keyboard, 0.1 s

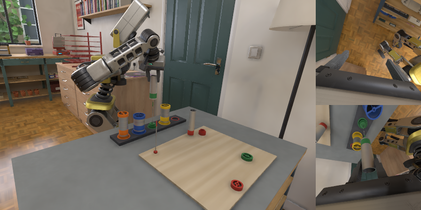R -14 160 850, 9 85 52, -99 0 16, 35. L -19 200 1507, 13 98 -12, -65 0 -76, 110. Base. Camera 427, 1 32 95, 100 -4 0

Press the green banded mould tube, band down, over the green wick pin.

R> f5 x10
